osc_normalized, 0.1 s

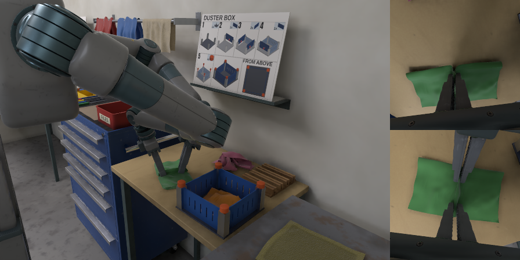R 434 47 868, 28 -9 -95, -29 -96 0, 9. L 509 24 867, -28 9 -96, -29 -96 0, 4. Base. Camera -32 -847 1428, 54 77 -36, 82 -57 1

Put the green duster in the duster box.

[-0.001, -0.004, 0.002, 0.000, 0.000, 0.000, 0.71, 0.000, 0.000, 0.000, 0.000, 0.000, 0.000, 0.91, 0.000, 0.000, 0.000]
